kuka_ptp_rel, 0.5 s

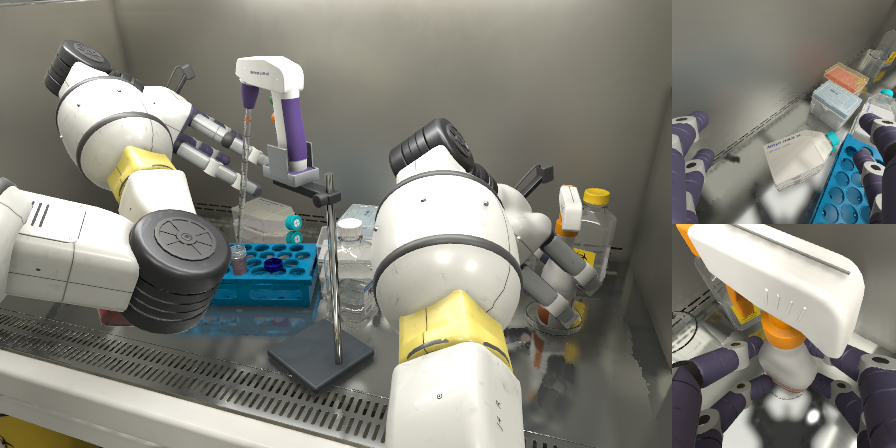R joints 58 -11 -46 59 -5 -88 153, 999 10 73, 65 -24 -72, -35 -94 -1, 50, tips 30 -40 235, 29 36 234, -29 50 234, -29 -29 232. L joints 60 -20 63 123 -14 -115 15, 737 592 218, 79 -13 -60, -18 -98 -1, 202, tips 29 117 235, 29 -117 234, -29 -117 234, -29 117 234. Torso joints 626. Camera 322 -328 501, 53 74 -41, 80 -60 -5

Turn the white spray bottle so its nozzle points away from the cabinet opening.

R: PTP_REL {A1 0.12, A2 -0.18, A3 0.03, A4 -0.40, A5 -0.10, A6 -0.01, A7 0.21}
R: GRIP(83.5)
R: SET_thumb({thumb_x -0.2, thumb_y -26.0, thumb_z 1.2})
R: SET_index({index_x 0.0, index_y 25.9, index_z 1.8})
R: SET_middle({middle_x 0.0, middle_y 27.3, middle_z 2.0})
R: SET_ring({ring_x 0.0, ring_y -25.5, ring_z 2.0})
